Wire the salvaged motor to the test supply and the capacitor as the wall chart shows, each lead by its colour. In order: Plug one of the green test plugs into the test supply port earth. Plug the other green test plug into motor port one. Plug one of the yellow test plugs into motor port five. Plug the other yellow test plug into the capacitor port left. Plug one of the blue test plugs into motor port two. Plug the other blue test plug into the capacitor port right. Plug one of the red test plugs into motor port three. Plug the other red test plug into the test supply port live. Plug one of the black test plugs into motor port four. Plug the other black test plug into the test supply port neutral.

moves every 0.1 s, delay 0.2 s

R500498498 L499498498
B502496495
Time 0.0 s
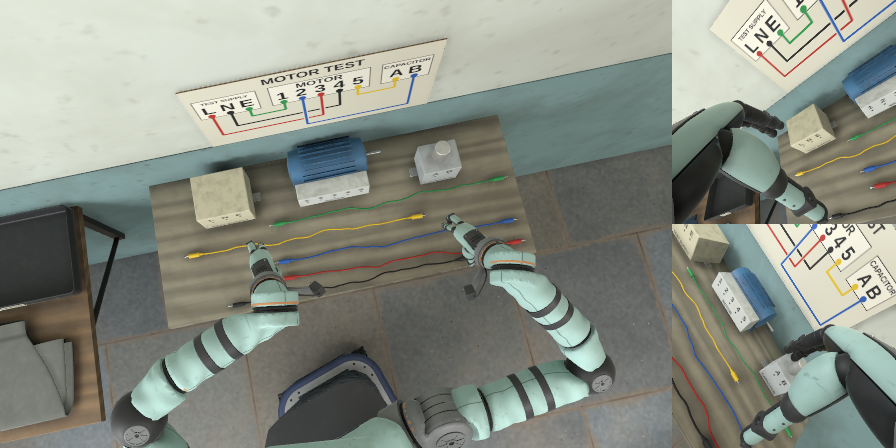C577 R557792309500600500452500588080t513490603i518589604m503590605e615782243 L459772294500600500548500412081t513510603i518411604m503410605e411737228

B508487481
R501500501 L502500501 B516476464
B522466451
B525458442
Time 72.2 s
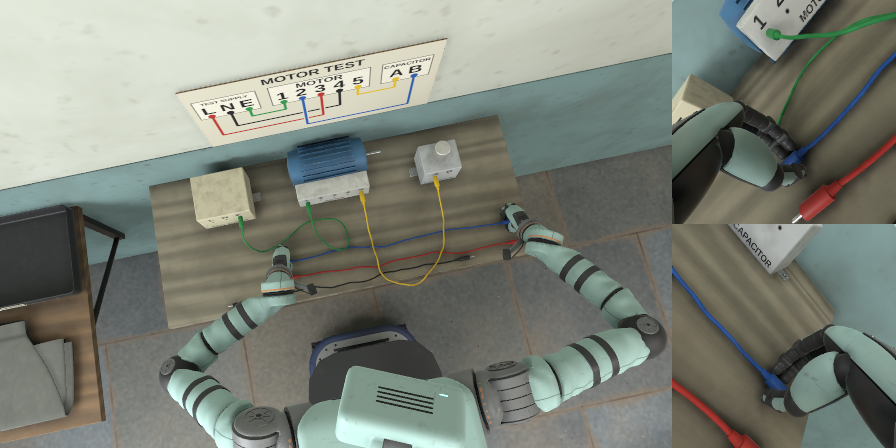C577 R604867336500600500478500598014t513526604i518554605m503552605e644787259 L457867311500600501515501401015t513474605i518446606m504447605e402821240

Rt500503500i500495500m500495500 Lt500495500i500508499m500505500
Rt500499500i500495500m500499500 L500501498t500499499i500505499m500501499
Ri500495500 Lt500492497i500506498m500502498
Rt500507498i500496498m500497498 Lt501486494i499510496m500504497
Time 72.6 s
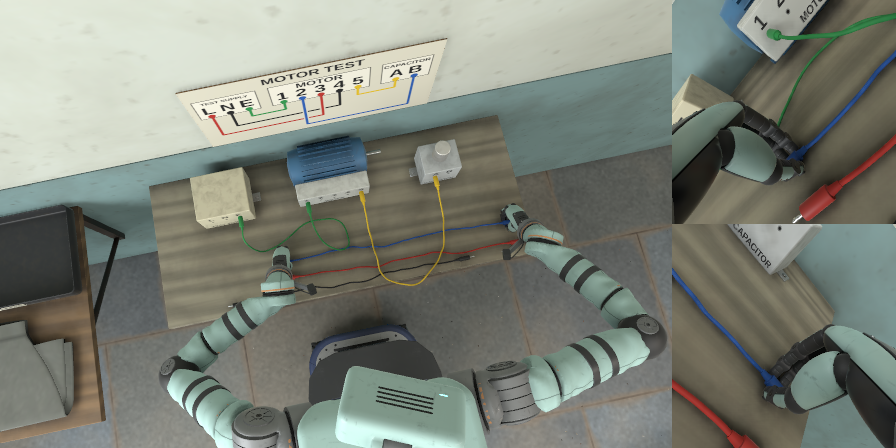C577 R604867336500600500478500598009t513527605i518550606m503548606e644787259 L457867311500600501515501401008t513471605i518450606m503450606e402821240

Rt501515496i499492497m500495498 Lt502481493i499512495m500506498
R500500498t502519493i499490495m501493497 Lm500506498
R499498498t502517494 L500499498
R498489498t502517494i499489495 L501491498i499513495
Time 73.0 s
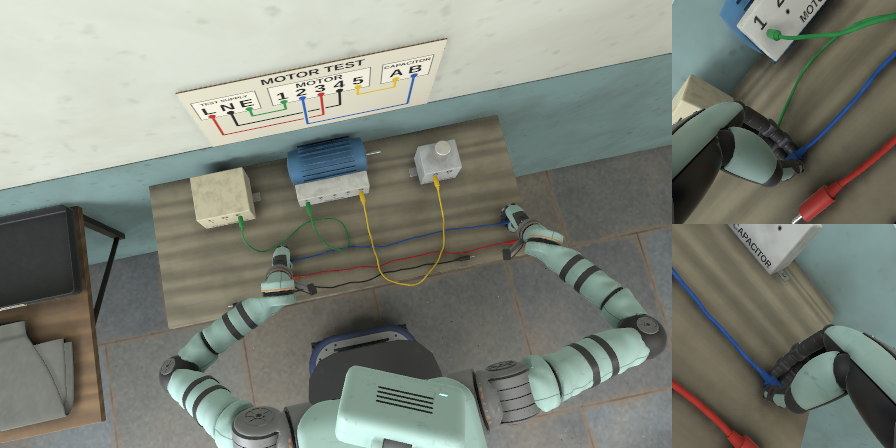C577 R604867336500600500478500598006t513529604i518548605m503548605e644787259 L457867311500600501515501401006t513469604i518450606m503450605e402821240

R496479499500498500500m500493497 L503481499499501500500
R495476499500493500500 L504477500500507500500
R494476498500488500500 L504478501500512500500e490482508
R493479499500485500500 L504481501500515500500
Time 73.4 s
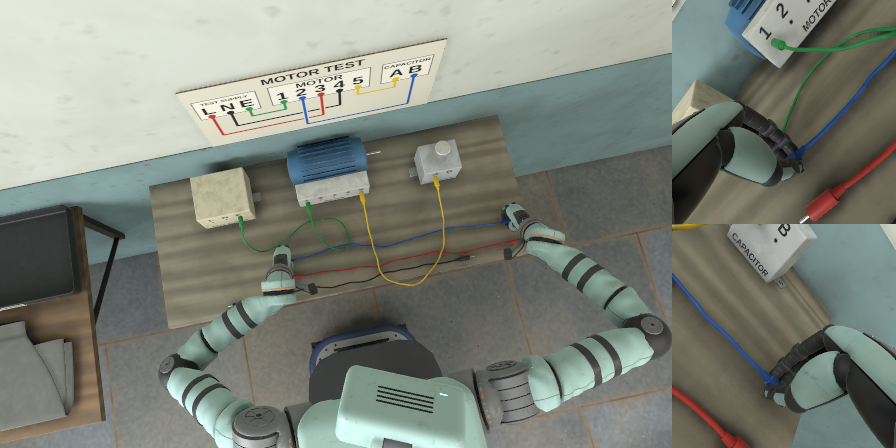C577 R603860336500600500474500596006t513529604i517548605m504547605e645781259 L458861311500600500510500401006t513469604i517450606m503451605e401819242

R492481500500482500500 L505482502500518500500
R491483500500481500500 L507484503500518500500
R489484501500481500500 L508485504500518500500
R487486502500481500500 L509486504500518499500
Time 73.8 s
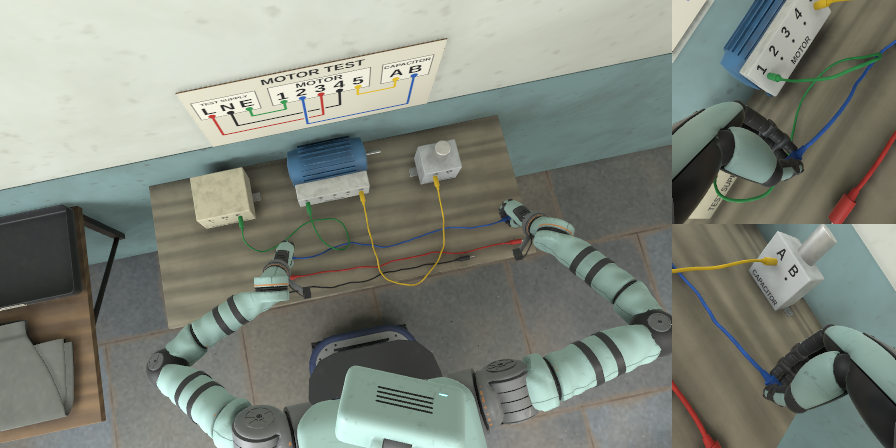C577 R599852336501600500450500586006t513529604i517548605m504547605e644772261 L461853312499600500485500401006t513469604i517450606m503451605e397811245

R485488502500481501500 L510487505500518499500
R484490502500482501500 L511489506500518500500
R484491503500482500500 L511491507500518500500
R483493503500481500500 L512493507500519499500
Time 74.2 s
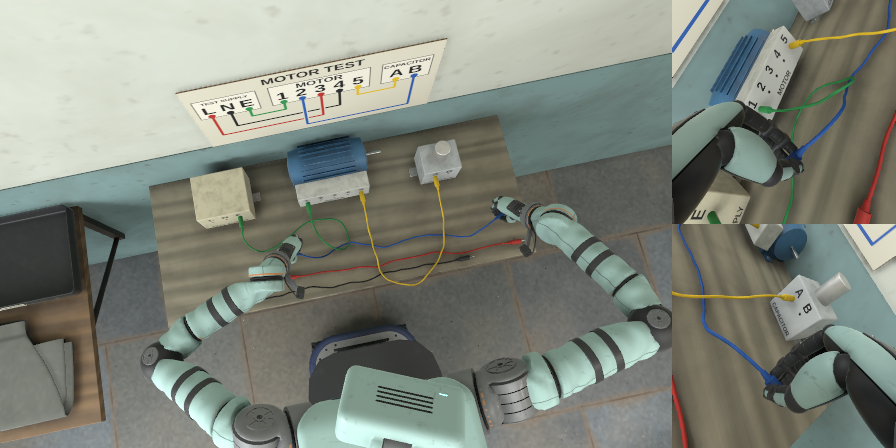C577 R593848338500600501427500569006t513529604i517548605m504547605e643774264 L465848315499600500458500409006t513469604i517450606m503451605e396806249

R482495503499481500500 L513494508500519499500
R483496504500481500500 L513495509500518500500
R483497504500482500500 L513496508500518500500
R483498504500482500500 L513497508500518500500
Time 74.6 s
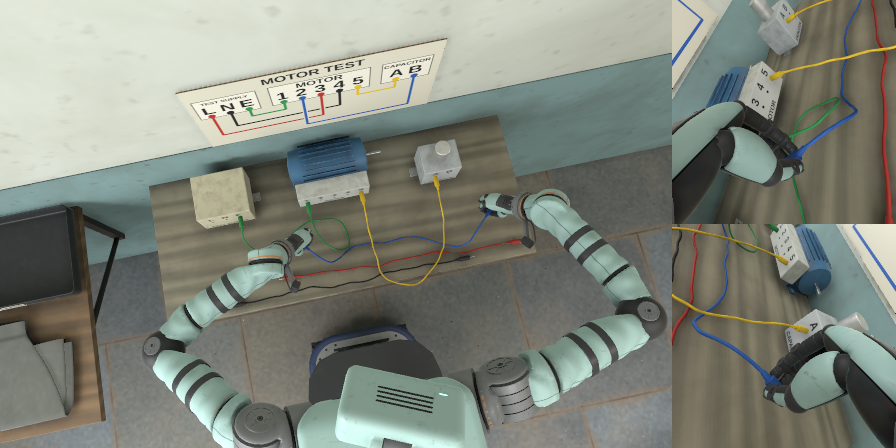C577 R586846340500600500411500545006t513529604i517548605m504547605e640782269 L471846319500600500434500425006t513469604i517450606m503451605e399803255

R482498504500482500500 L513498509500518500500
R482498504500482500500 L513499509500518500500
R483499505500481500500 L512499509500518500500t501483493m501506497
R483500506500481500500 L512500509500518500500
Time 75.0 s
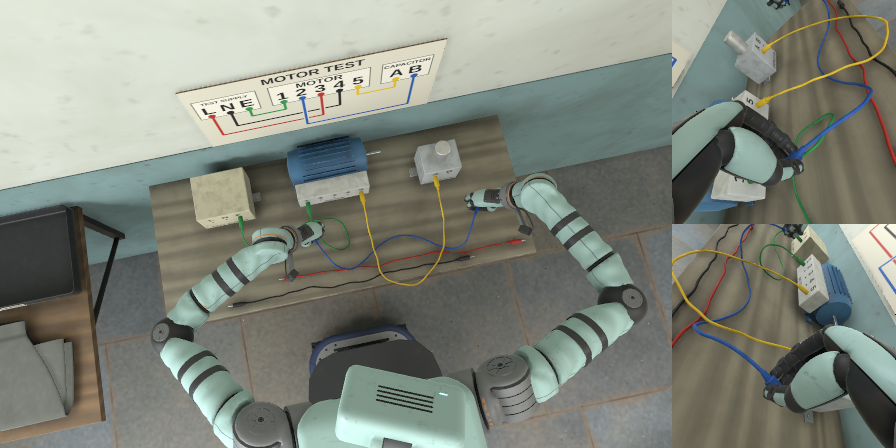C577 R578846342500600500402500518006t513529604i517548605m504547605e635788277 L477846323499600500416499446006t513469604i517450606m503451605e404802262

R483501506500482500500 L511502509501518499500
R484503506501482499500t500517493i500490496 L510504510501518500500
R485506507501484499500 L509506511500517500500
R488512510500490500500 L505512512500510500500
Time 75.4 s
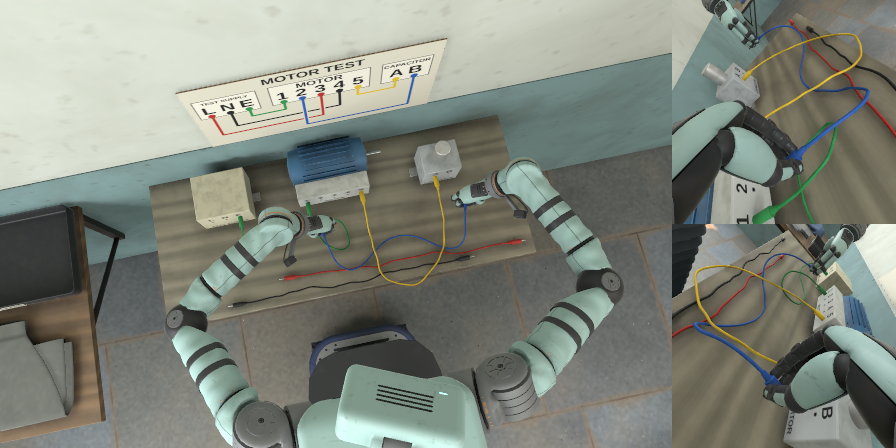C577 R571847345500600500401500489006t513529604i517548605m504547605e626794286 L483847328499600500404499472006t513469604i517450606m504451605e412803269

R491516512 L502516512
R495510507 L500511507501500500500
R498502501
hold
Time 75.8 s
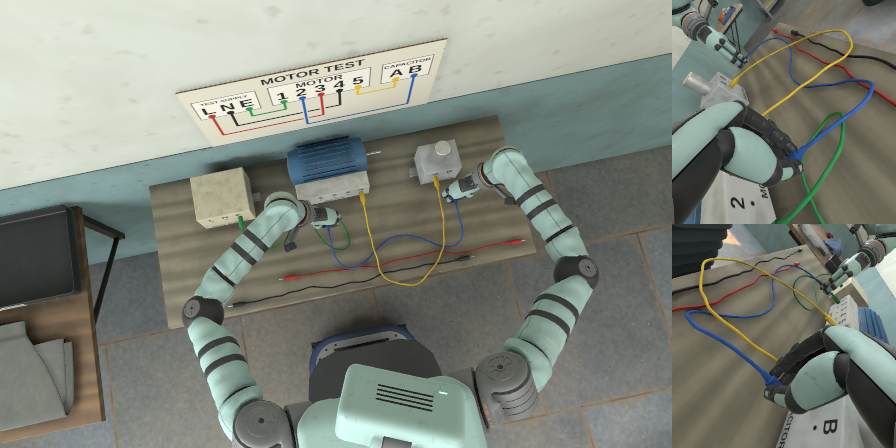C577 R567853350500600499402499480006t512529604i518548605m504547605e619798292 L484853334500600499402500481006t513469604i517450606m504451605e419805272

hold
hold
R499499505502499500500 L498499506500501500500
R498499511503498500500 L496499512499501500500
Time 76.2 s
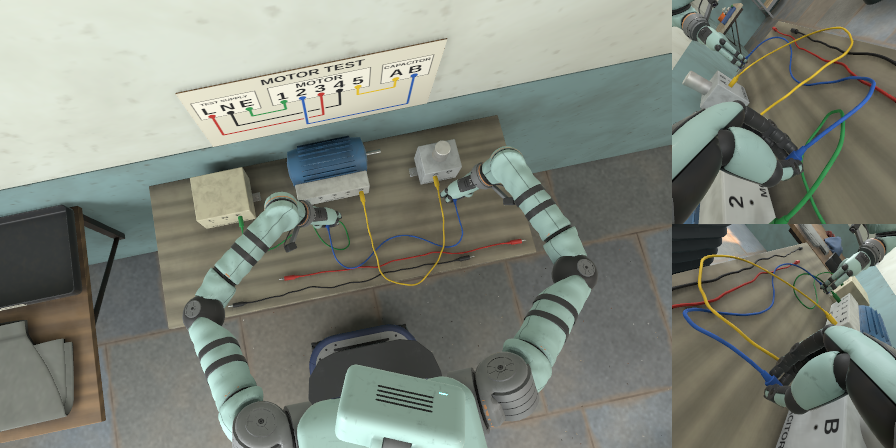C577 R567853350500600500402500480006t512529604i518548605m504547605e619798292 L484853334500600500402500481006t513469604i517450606m504451605e418806272

R497498512 L496498512499501500500
R497498509502499500500 L496498509
R498498504 L498498504500501500500
hold
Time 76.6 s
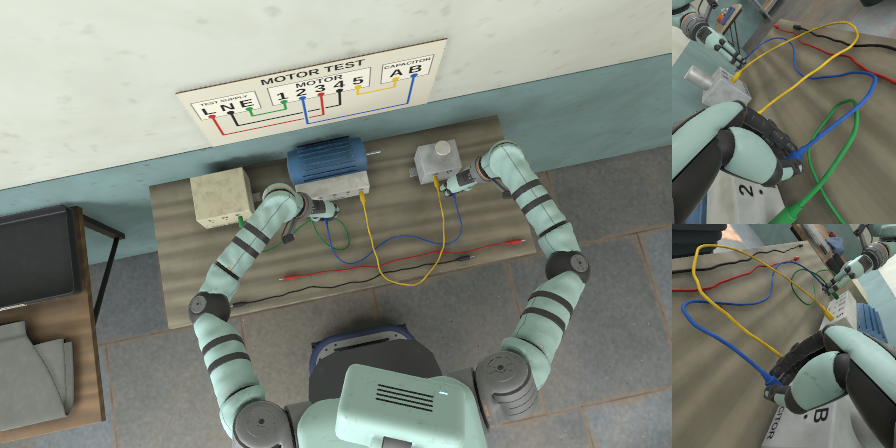C577 R567853355500600503403500478006t512529604i518548605m504547605e615799294 L483853339500600499402499482006t513469604i517451606m504451605e422805275

Rt502517494i500491497m500493497
hold
R499498499 L499499499
R498498502 L498499502
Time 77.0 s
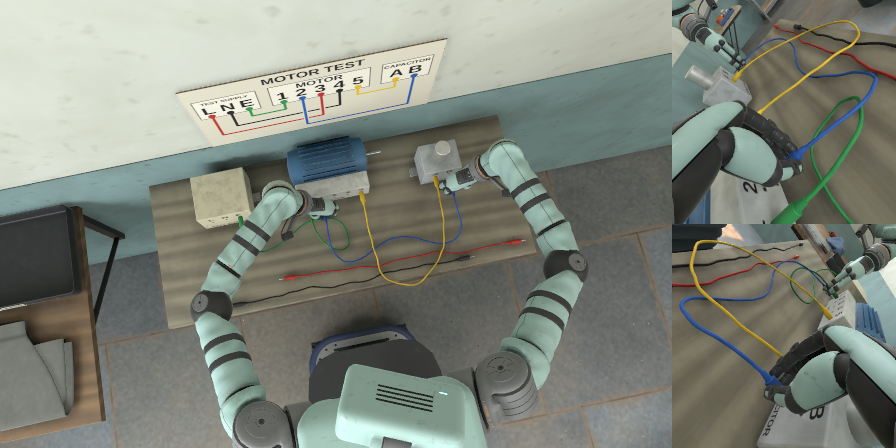C577 R567853355500600504403500478006t513529604i519548605m503547605e615799295 L483853339500600499401499483006t513469604i517451606m504451605e423804275

R498498504 L497498504
R498498505 L498498504
R498498504 L498498504
R498498504 L498498505
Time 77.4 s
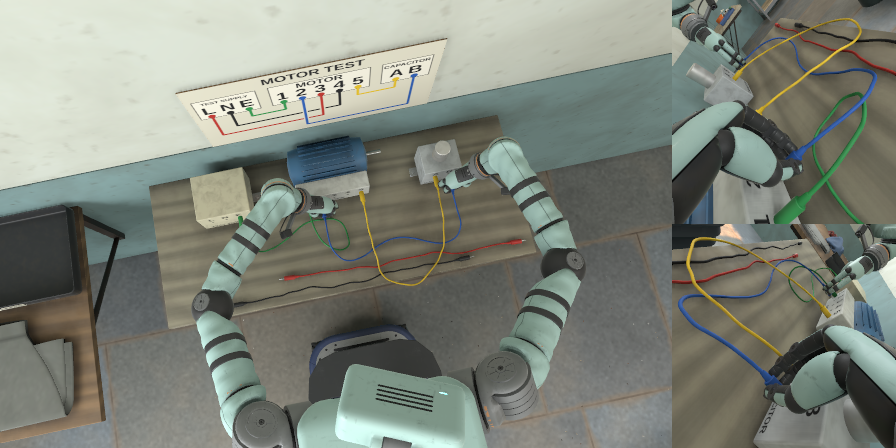C577 R566853357499600504403500478006t513529604i519548605m503547606e613799296 L482853341500600498401499483006t513469604i517451606m504451605e424804276

R498498505 L498498505
R499498504 L498499504
R499499504 L498499504
R499499505 L498499505
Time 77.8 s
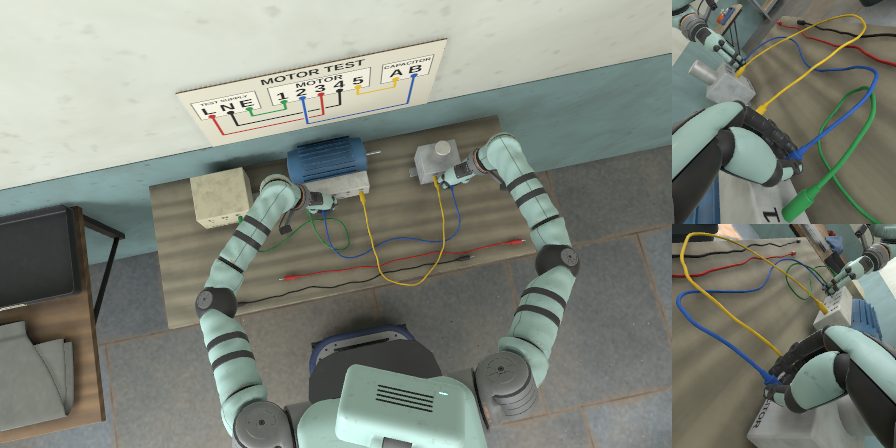C577 R566853360499600504403500478006t513529604i519548605m503548606e610799298 L482853343500600498401500483006t513469604i517450606m504450605e426804278

R499499506 L497500506
R498499505i498490496m501491496 L497500505
R498499504 L498499504
R499499504 L498499504t499484494
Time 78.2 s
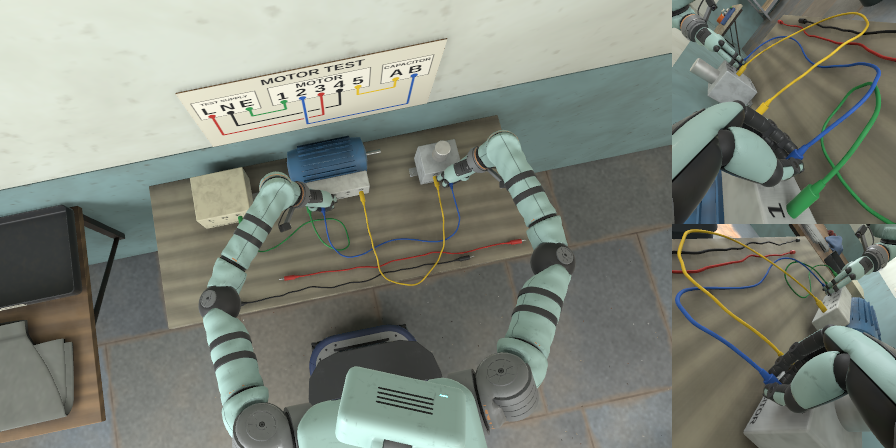C577 R565853361499600503403500477006t514530604i519549605m503548606e607799299 L481853344500600498401500483006t514469604i517450606m504450605e428803278

hold
hold
hold
Rt498516494
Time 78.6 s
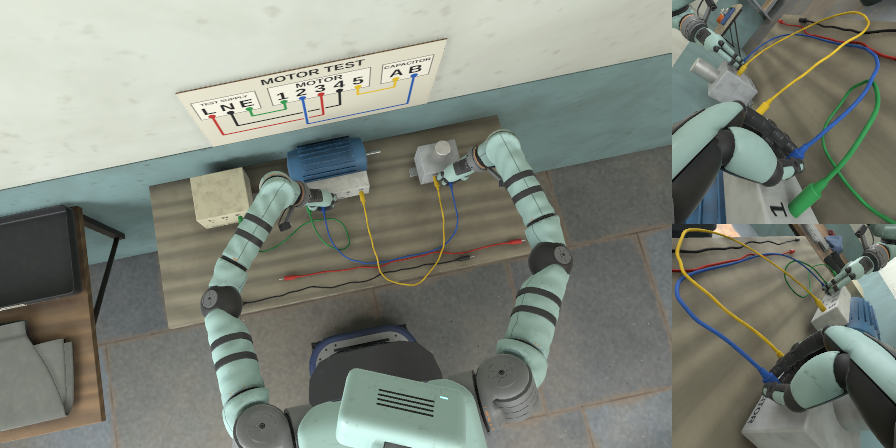C577 R565853361499600503403500477006t516530604i518549605m504548606e607799300 L481853345500600498401499483006t515469604i517450606m504450605e428803279

R500499502500500500500t498508497i500495498m500495498 Lt498492497i500506498m500503499
R500499501t499500500i500499500m500499500 L498499501t499500500i500501500m500501500
R499498500t500499500i500501500m500501500 L498499500t500501500i500499500m500499500
R499498499500500500500t500499500i500502500m500502500 L499499499t500501500i500499500m500498500
R500498496t500499500i500502500m500502500 L500498496t500502500i500498500m500498500
R501498492499501500500t500498500i500503500m500503500 L501498493501499500500t500502500i500497500m500497500
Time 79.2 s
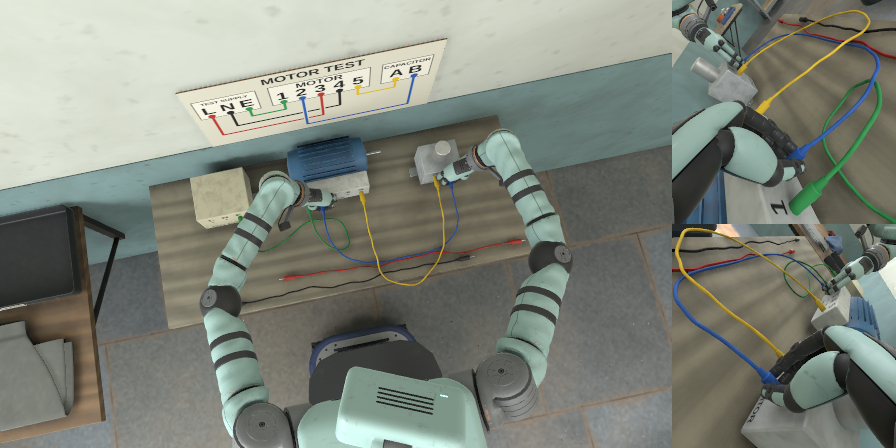C577 R565853362499600503403500477009t516527604i518550606m504549606e607799300 L481853345500600498401499483010t515471605i517449606m504449606e428803279

R501498490498502500500t500497500e505497498 L502498490501498499500t500502500m500499500
R501499488498502500500t500498500i500502500m500503500 L503499488501498499500t499502500
R501499490498502500500t498500500m500502499 L502500491
L501499495t499501500
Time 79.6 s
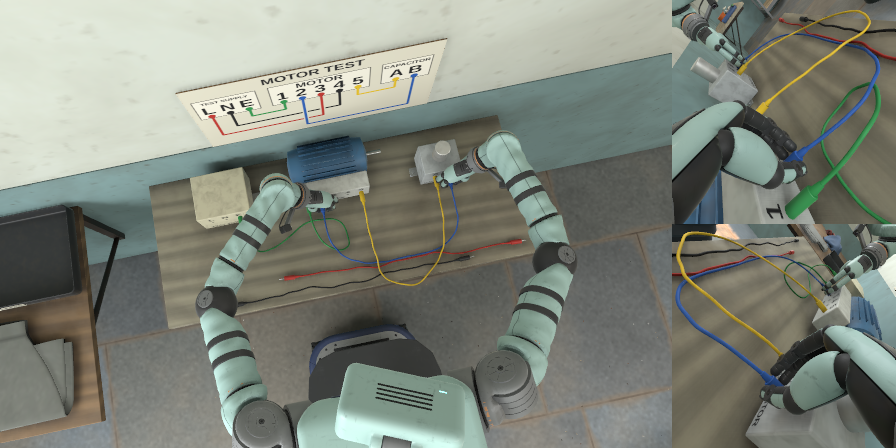C577 R566853359500600501402500479014t516525604i518553606m504552606e611798298 L482853343500600500402500481014t515473605i517446606m504447605e424804276

L500499498t499501500
hold
Rm499501500
Rt499505500i500494500m499496500 Lt499495500i501507500m500505500
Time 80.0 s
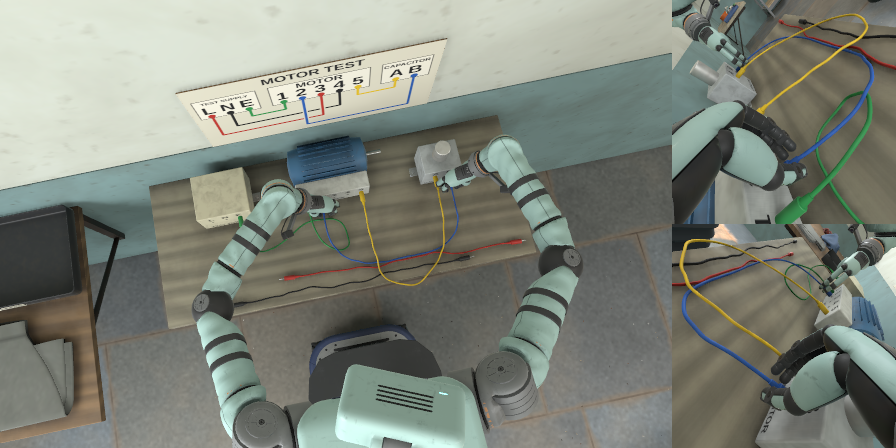C577 R566854357499600500402499480015t514525604i518553606m504553605e612798297 L483854341500600500402500481016t514475605i517446606m504447605e424805276

R499499498
R499500498m500496500 Lt500498500i500504499m500501500
Rt500503499i499497499m500499500 Lt500494498i500505498m500502499
Rt500507498i499495498m500499499 Lt500497500i500500499
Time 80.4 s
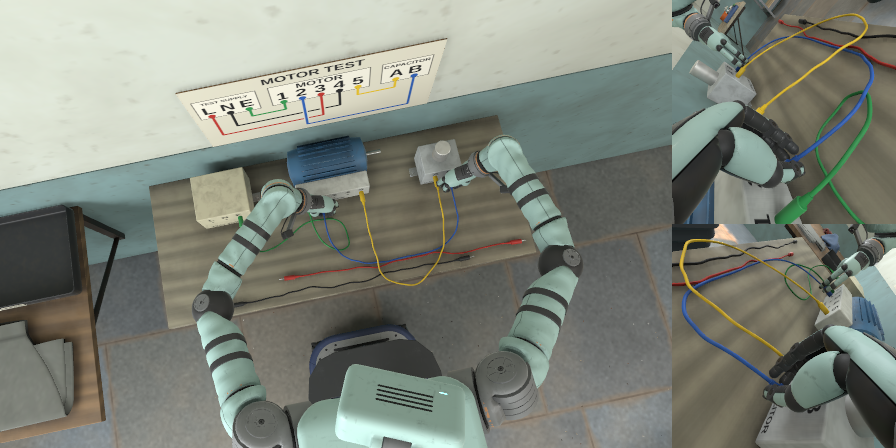C577 R566854357499600500402499480006t513529605i518548606m503549605e612798297 L483854341500600500402500481008t513471605i518452605m504450606e424805276

R500498499t501510496i499494497m500498498 L499498499t500497499i500502499
R500498501t501510497i500494498m500497499 L499498500t500493498i500505499m500503499
R499497503t501510497i500494498 L498498502t501490496i499507498m500504498
R499497505 L497498504
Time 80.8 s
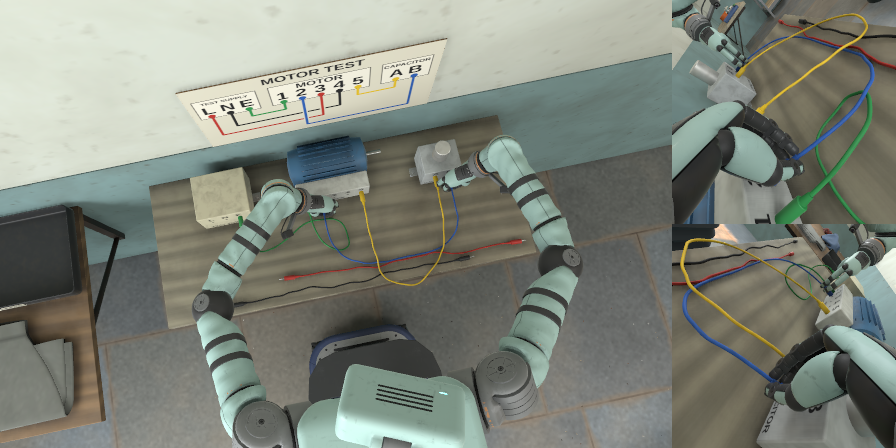C577 R566854357499600500402499480004t514532604i517546605m503549605e611798297 L482854341500600500402500481005t513470604i518454605m504451605e424805276

R499498506m500496499 L497498506t500492497
R498498508 L497499508i500505498m500503499
R497498509 L497499509i500506498
R497499509t496507497i499494498 L497499509t496491497
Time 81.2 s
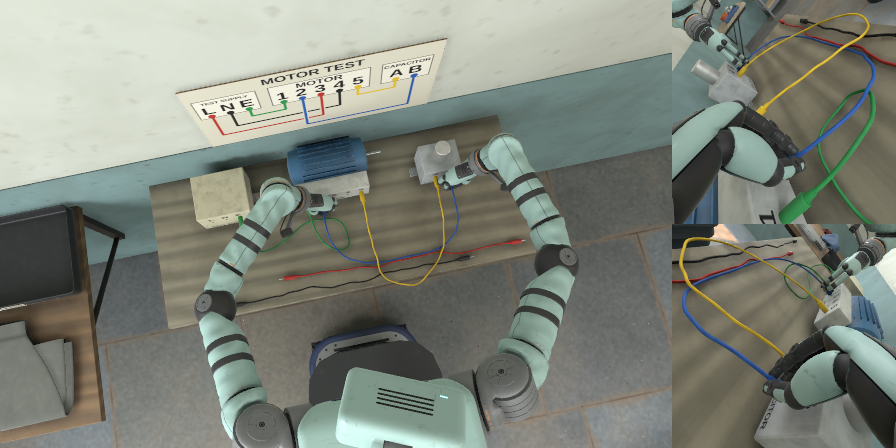C577 R566853359499600500402499480004t518532604i518547605m503550606e609798299 L482853343501600499402500481004t518469604i518454605m504451605e426804277

R497499509t495507498m501497498 L496499509
Rt495506498i499494498 L497500508
R497498505m500497499 L498499506
hold
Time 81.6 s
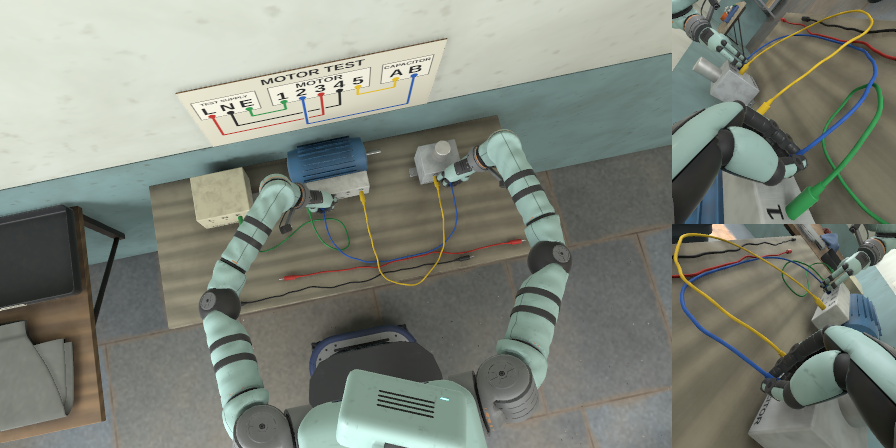C577 R566854361500600499402499480004t519532604i518547605m504550605e606798300 L482853344500600499402500481004t519469604i518453605m504451605e427804278

R499498504 L498499504
R499498503 L498499503t494493498i499506498
R499498500i499495498 L498499501
R500498498t495505498 L498499499
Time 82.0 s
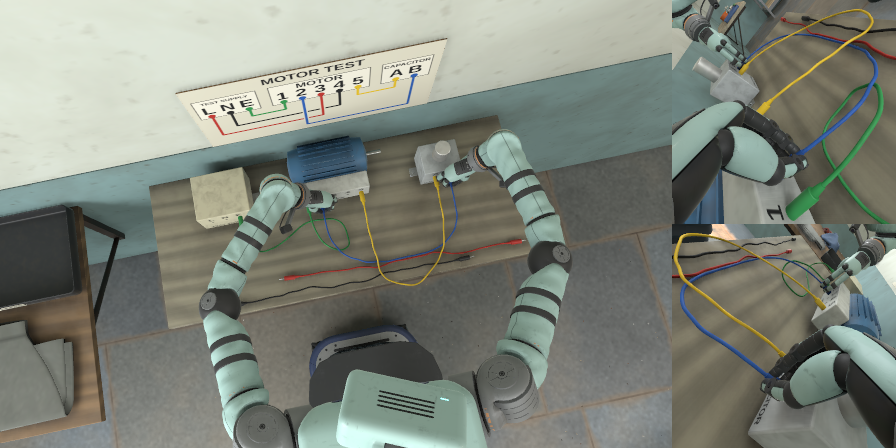C577 R566854361500600500402500480004t519532604i518547605m503550606e606798300 L482853344500600500402500481004t519469604i518454605m504451605e427804278

R500498497 L499499497i499505498
R499498497 L500498497t495494498
Rt497507498 Li500504498
Rt498509497i500495498 L499498498t497495498i500504499m500502499
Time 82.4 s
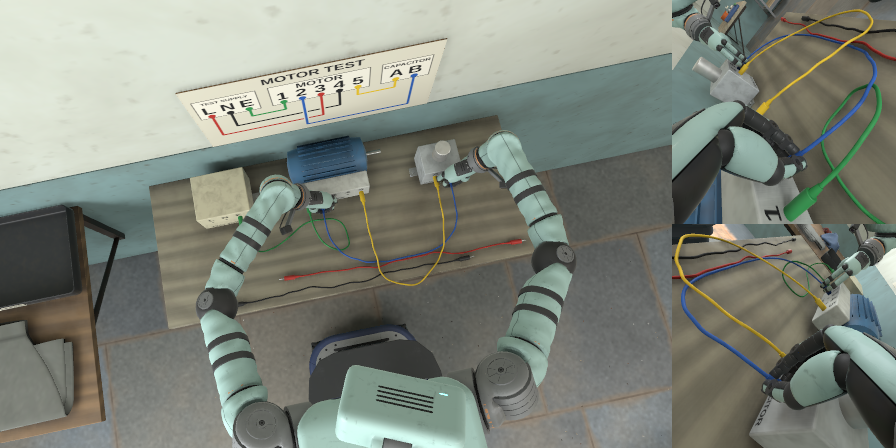C577 R566854360499600500402499480004t517531604i517547605m503549605e609798299 L482853343500600500402500481004t517469604i518454605m504451605e425804277

Rt498508498 Lt497494498
Rt498506499i500496499 Lt497496499i500503499
hold
Rt499504498i500497499m500498499
R500498498t500501499i500499499m500499499 Lt497499499i499499499m500499499
Rt500499500i500501500m500501500 L499499498t496505500i500493500m500494500
R500498497t500499500i500501500m500501500 L500498497t496510500i500489500m500492500
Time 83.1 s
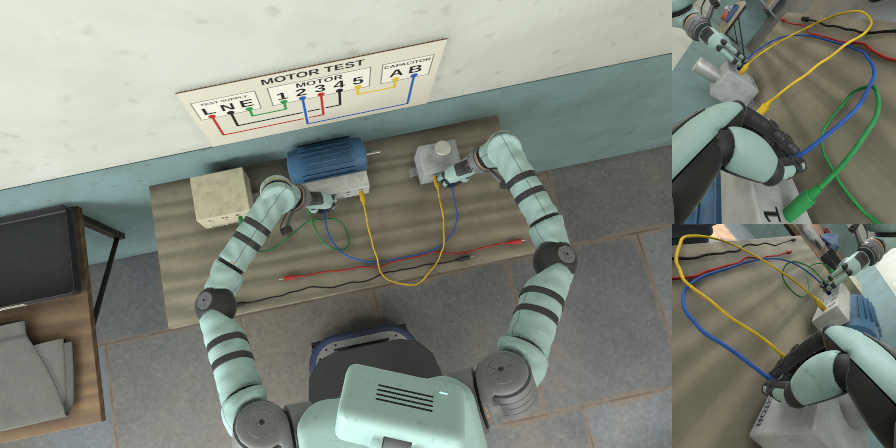C577 R566854360499600500402499480005t517531604i517547605m503550606e609798299 L482853343500600500402500481005t516470604i518453605m504450605e425804277

R499497497t500498500i500502500m500502500 L500497497t497510500i500490500m500493500
R499492497t500497500i500503500m500503500 L500493497i500494500
R501485496t500494500i500506500m500505500 L499487497t500502500
R505478492t498492500i500508500m500507500 L498480493
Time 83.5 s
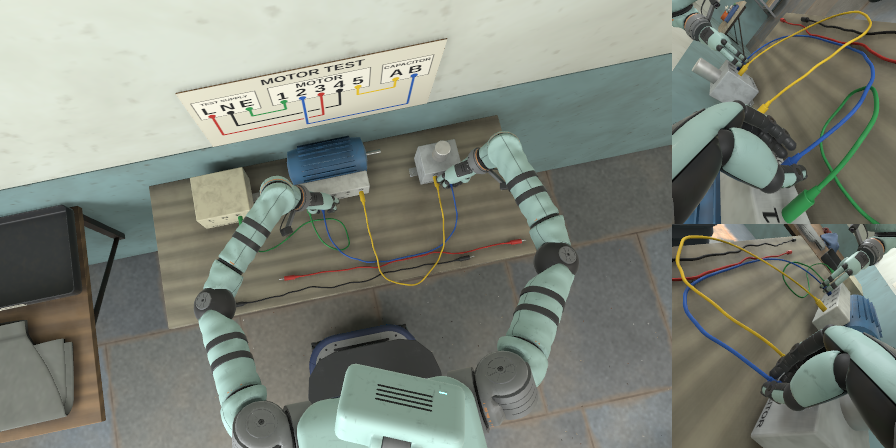C577 R566853359499600500402499480008t517529604i517549605m503551606e610798298 L482853343500600500402500481023t513479604i518443605m504443605e424804277

R509474488500501500500t497494500i500507500 L497476489500499500500
R513478485500506500500t497496500 L493479485500494500500
R516486484500512500500 L491485482500489500500
R516492484500516500500 L491491481500486500500
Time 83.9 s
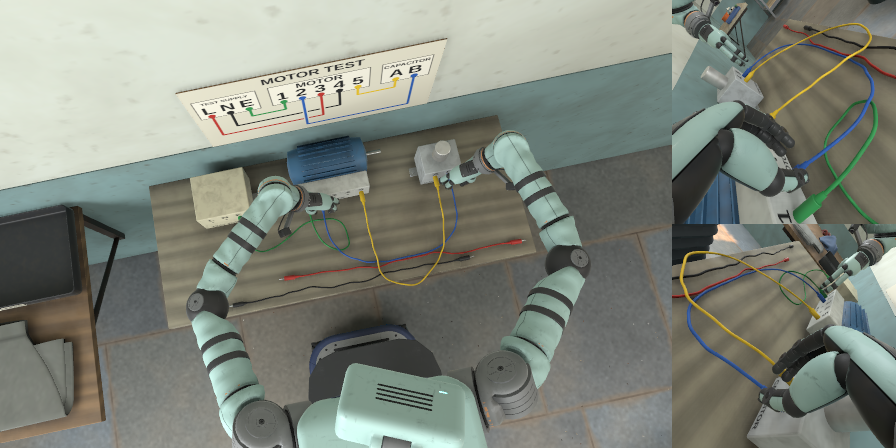C577 R569844356500600500402500482023t514522604i517557605m503558606e619793294 L481845340500600500402500478025t513480604i518442605m504442605e418800274

R515495485499518500500 L491495483500484500500
R514497486499518500500 L491497484499483499500
R514498487500518500500 L491498484499483499500
R514499487500518500500 L491499484500483500500
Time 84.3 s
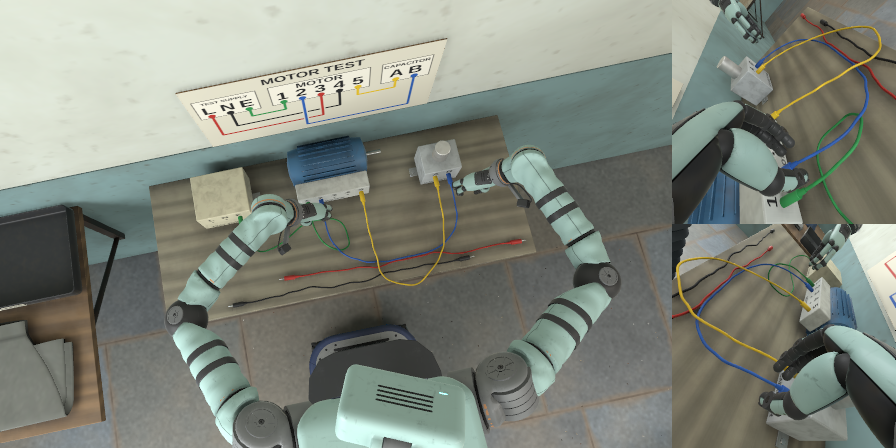C577 R576841349500600500400500507025t513521604i517558605m503559606e630789283 L477841332500600501410500457025t513480604i518442605m504442605e407799267

R514499486500518500500 L492499484500483500500
R515499486500518500500e515482480 L492499483500483500500
R515499486500518500500 L491499484500484500500
R514499487500518500500 L491500484500484500500
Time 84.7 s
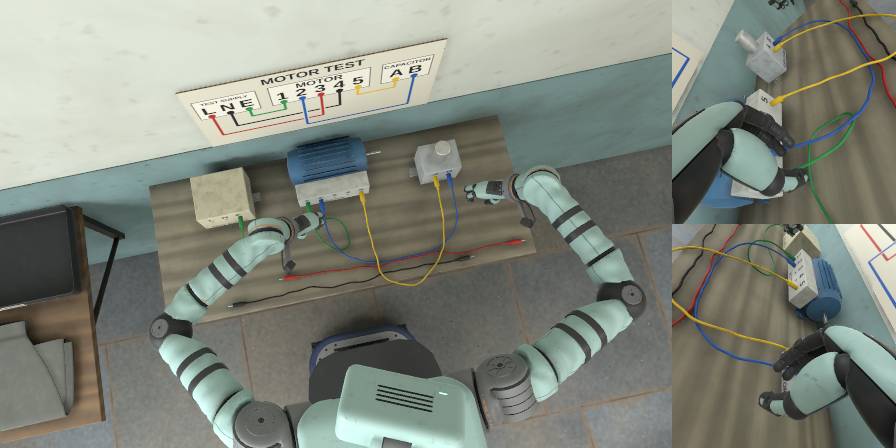C577 R584842343501600500408501538025t513521604i517558605m503559606e638782273 L473841325500600501427500432025t513480604i518442605m504442605e401798261

R514499487500517500500 L491500484499483500500
R515499486500518500500 L491500484499483500500
R515499486500518500500 L492499484500483500500
R514499486500518500500 L492499483500483500500
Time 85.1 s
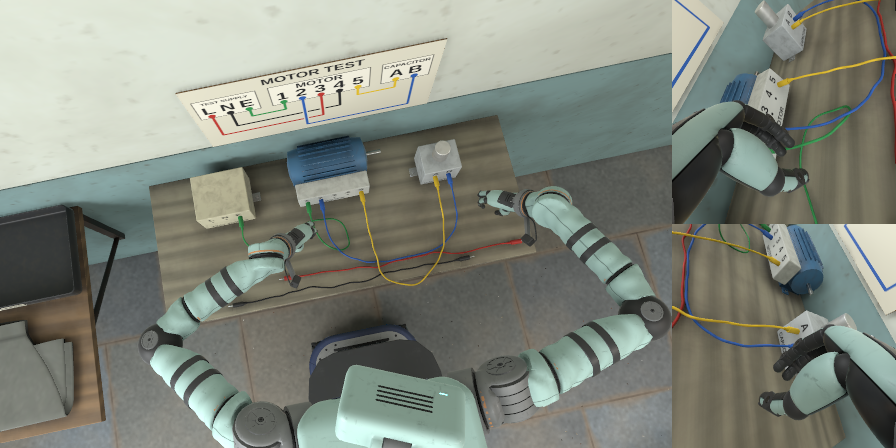C577 R590842338501600500422500562025t513521604i517558605m503559606e643772265 L469842318500600500446500416025t513480604i518442605m504442605e396798255

R514499486500518500500 L491500484500483500500
R515500487500518500500 L491501484500483500500
R515500487500518500500 L492501484500483500500
R514500487500518500500 L492502485499483501500
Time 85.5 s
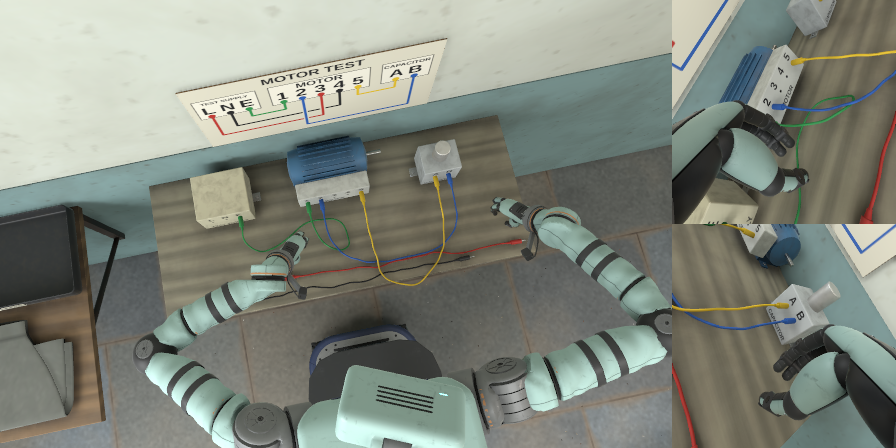C577 R597842332500600500442500582025t513521604i517558605m503559606e644762259 L466842311500600500470500405025t513480604i518442605m504442605e394800250

R514502487499518500500 L492504485500483501500
R514505487499518500500 L492506485500483500500
R513507488500518500500 L493508486500484500500
R512511489500517499500 L494512488500485500500
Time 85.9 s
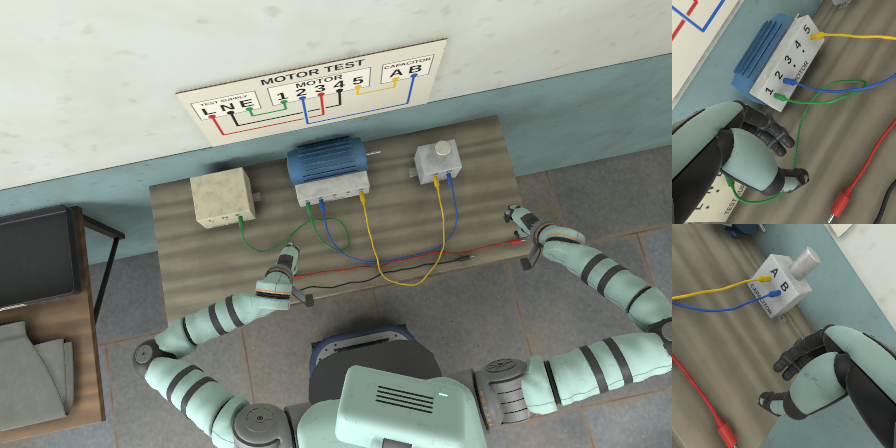C577 R603844327500600499464501593025t513521604i517558605m503559606e643755255 L463844305500600500493500400025t513480604i518442605m504442605e394803248

R510517490500514499500 L495517490500487500500
R506522493501509500500 L496521494500492501500
R503523496 L498521497
R500514498 L500513498
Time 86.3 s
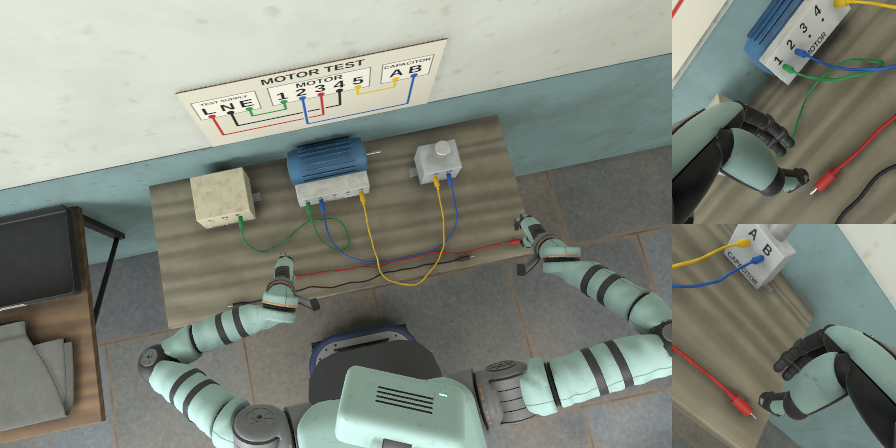C577 R608850323500600499486501599025t513521604i517558605m503559606e644759255 L460851301500600500514500401025t513480604i518442605m504442605e396809245

hold
L499499499
hold
R500500499500499500500t499503500i500498500m501496500 L499501499t500497500i500501500m500502500
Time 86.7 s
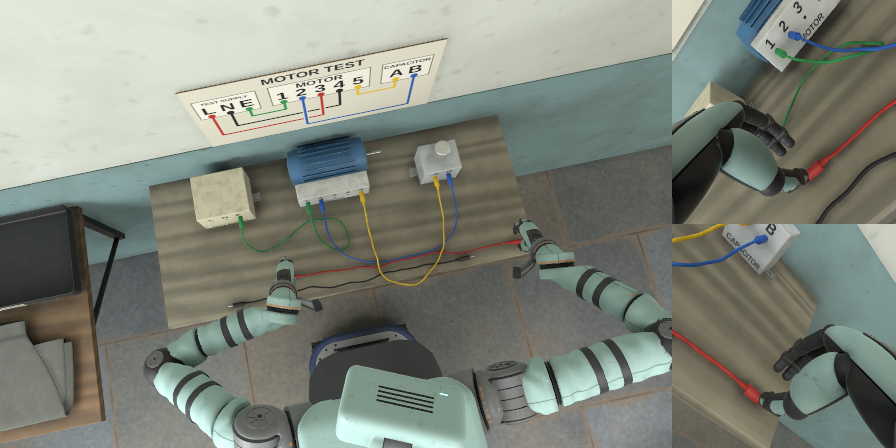C577 R608856323500600500487500599025t513521604i517558605m503559606e645762255 L460856301499600500515500401025t513480604i518442605m504442605e396811244

R500509498500496500500t500503500i500499500m501498500 L500509499500502499500i499500500m499500500
R499519498500494500500t500507499i500496499m500497499 L500518499499503499500t500494499i500503500m500501500
R500521498500495500500t500501500i501500500 L500521499t500498500m500503500e501504496
R500517498t500503499i500498499m500498499 L500518499500501499500t500498500i500501500m500501500
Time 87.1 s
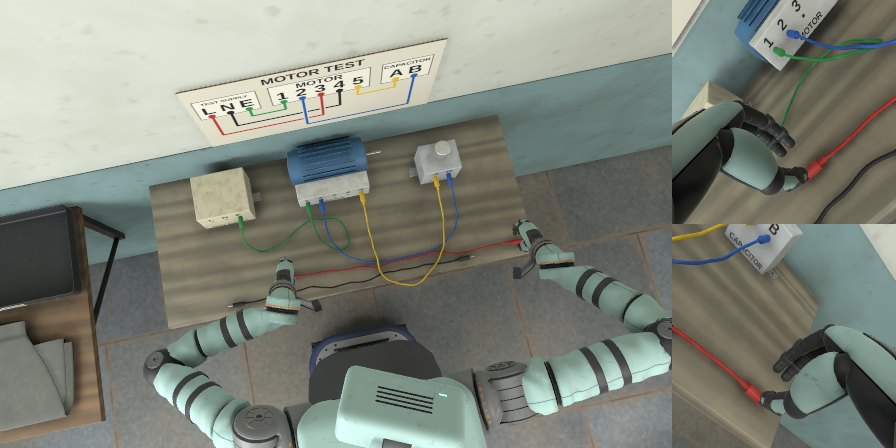C577 R608859322500600499483501599021t513523604i517557605m504557606e645767256 L460859301500600500513500401022t513477604i517442605m503443605e396812243

R499512499501499500500t500499500i500500501m500499500 L499512499t500501500i500501500m500501500
R499508499t500501500i500500501m500500501 L499508499t500499500
Rt500505499i500498500m500499500 Lt500494498i500504499m500502499
Rt501510497i500494498m500497499 Lt500501500i500499500m500499500
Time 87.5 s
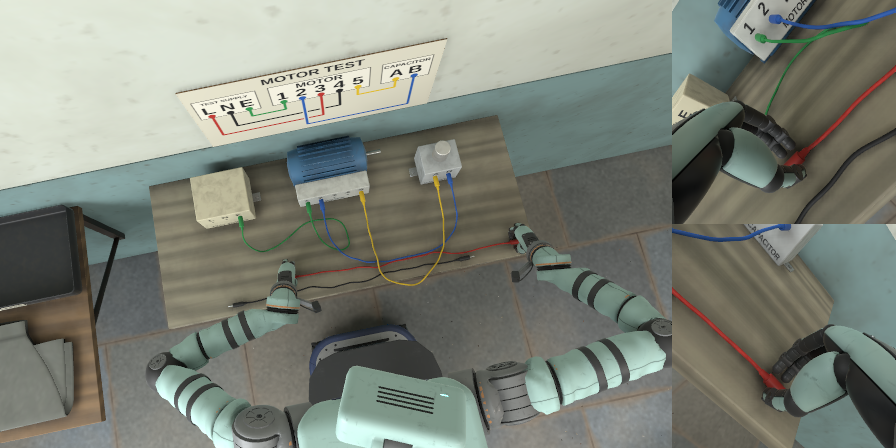C577 R608867322500600500479500598017t513525604i518555605m503555605e646773256 L460867301501600499512499401018t513475604i518445605m503444605e397814241

Rt500498501i500499500m500499500 Lt500497499i500502500m500501500
R500500499t499494502m500501501 L500500499t501494499i500504500m500502500
Rt499493502i500502501 Lt501492498i500505499
Rt499494501 Lt501493498m500503499
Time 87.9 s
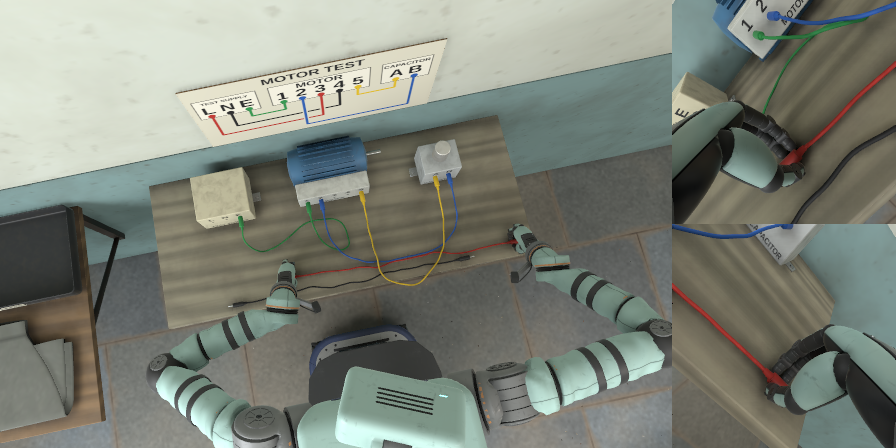C577 R608867322500600500479500598012t513529603i518553605m503553605e646773256 L460867301501600499512499401014t513473603i518447605m503445605e397814241

Rt499494501 Lt499502501i500501500m500501500
Rt499499501i500499501m500498500 Lt499502501i500501500
Rt500503500i500496500m500495500 Lt500496499i500505499m500502500
Rt500504500i500495500 Lt501488496i499508498m500504499
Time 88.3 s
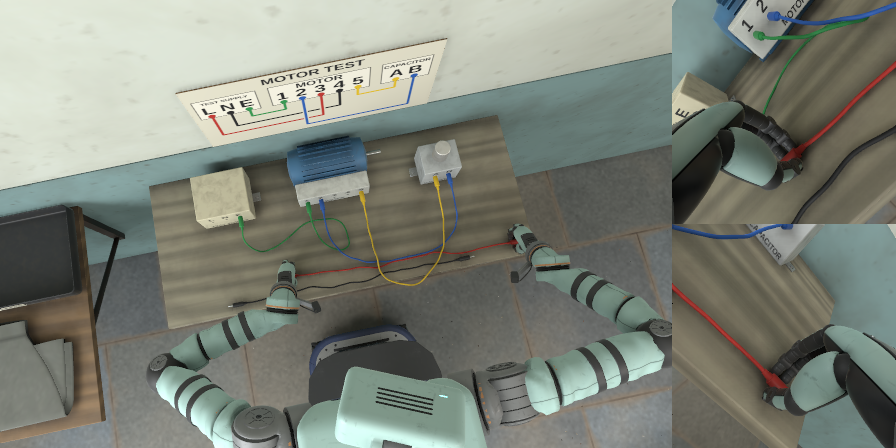C577 R608867322500600500479500598015t513526604i518553605m503554605e646773256 L460867301501600500512500401010t513470603i518447605m503447604e397814241

Rt500505500i500494500m500495500 Lt501487495i499509497
Rt500505500i500494500m500495500 Li499510497m500505499
Rt500501499i500497499m500499499 Lm500505498
Rt500508497i500494497m500498498 Lt501489496
